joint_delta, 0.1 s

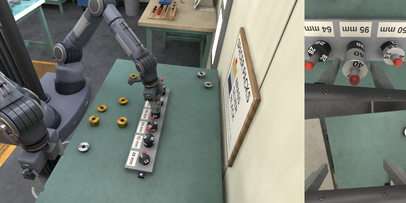R joints 17 -4 -12 103 -19 72 -24, 311 -432 1062, 0 0 -100, 0 100 0, 110. L joints -24 46 -1 84 -29 49 36, 549 28 937, 21 -1 -98, 8 100 0, 60. Torso joints 511. Base. Camera 670 -739 1666, -13 73 -67, 98 19 1

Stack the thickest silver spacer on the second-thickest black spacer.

L500501500499501501500505
